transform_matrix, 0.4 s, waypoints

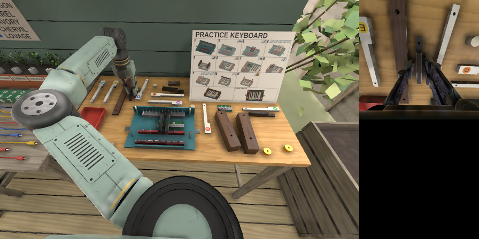R 785 269 25, 0 0 -100, 4 -100 0, 25. Base. Camera 231 3 497, 62 2 -78, 4 -100 0
matrix: 0.999 0.036 0.003 0.785 0.036 -0.999 0.002 0.269 0.003 -0.002 -1.000 0.025; gripper: 0.025
base: 0.000 0.000 0.000

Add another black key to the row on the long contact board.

matrix: 0.999 0.036 0.003 0.785 0.036 -0.999 0.002 0.269 0.003 -0.002 -1.000 0.026; gripper: 0.000
